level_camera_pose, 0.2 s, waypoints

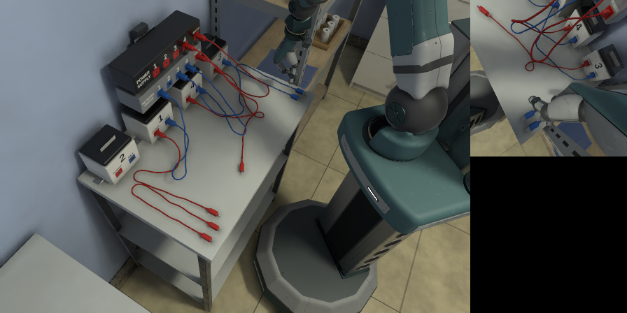R 232 732 841, 57 82 -5, -81 57 18, 0, tips 60 54 111, 21 45 120, 5 46 118. Base. Camera 841, 4 82 56, 100 -5 0
R558683460557582495419557518000t500500500i500500500m500500500 B500500500

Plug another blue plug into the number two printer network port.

R560697468545586478431550553000i499501501m500500499
